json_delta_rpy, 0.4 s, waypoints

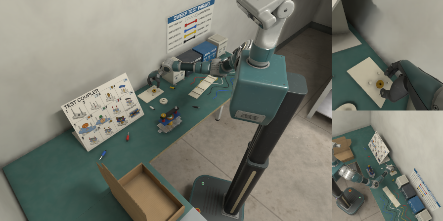R 606 -411 71, 0 1 -100, 97 -23 -1, 39, tips 15 20 124, 24 74 126, 6 74 126, -10 40 66, -22 39 59. Base. Camera 167 746 1113, 20 -66 -72, -96 -29 0

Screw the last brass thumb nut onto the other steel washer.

{"arm": {"position": {"x": 3.3, "y": -4.5, "z": -50.4}, "rotation": {"roll": -0.6, "pitch": -0.3, "yaw": 0.5}, "thumb": {"thumb_x": 0.1, "thumb_y": 0.3, "thumb_z": 0.7}, "index": {"index_x": 0.0, "index_y": 0.4, "index_z": 0.0}, "middle": {"middle_x": 0.0, "middle_y": 0.1, "middle_z": 0.0}, "ring": {"ring_x": -0.1, "ring_y": 0.2, "ring_z": 0.1}, "little": {"little_x": 0.1, "little_y": 0.0, "little_z": 0.1}}}
